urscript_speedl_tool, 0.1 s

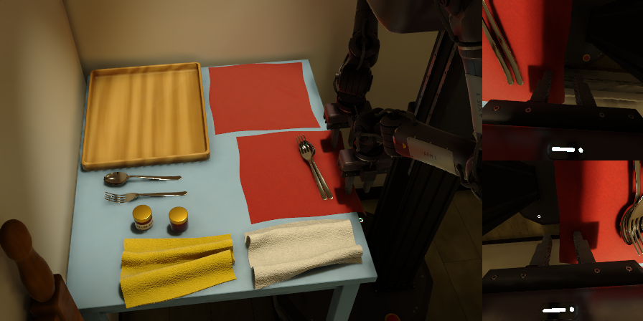R 264 1026 962, 0 100 0, -99 0 -12, 34. L 281 1026 810, 0 100 0, 99 0 12, 34. Base. Camera 1039, 0 75 66, 100 0 0

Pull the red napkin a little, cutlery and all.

speedl(in_tool([-0.002, 0.006, 0.010, -0.36, 0.05, 0.00]), a=5) # right
rq_move(169) # right
speedl(in_tool([0.000, -0.008, 0.001, 0.35, 0.04, 0.00]), a=5) # left
rq_move(169) # left
set_base([0.000, 0.000, 0.00])
